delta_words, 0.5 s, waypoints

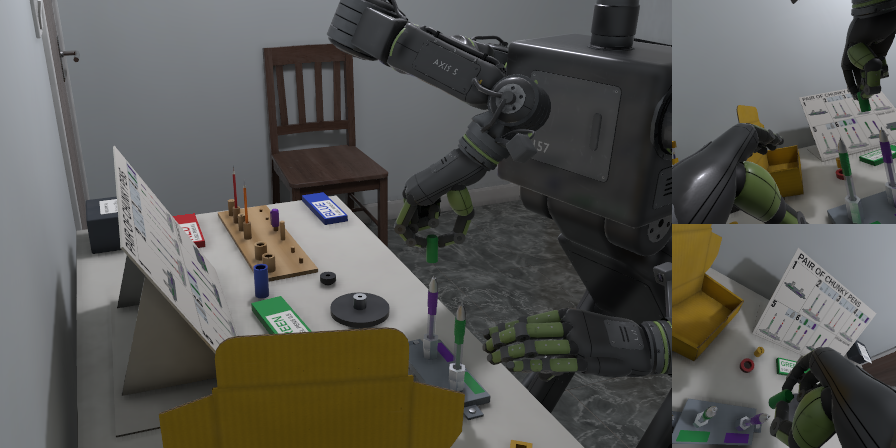R 126 405 845, 0 100 0, -100 0 0, 4, tips 18 33 106, 18 59 108, 6 45 64, -10 41 58, -22 41 52. L 220 479 696, -72 61 32, 69 66 30, 96, tips 15 12 123, 21 -106 124, 4 -106 125, -13 -107 122, -28 -104 102. Base. Camera 600, 0 40 92, 100 1 0

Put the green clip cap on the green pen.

R right 34 down 19 near 61 cw 10 close 4t500502499i501495498m500500500r500501499l500500500 L right 0 B500500500
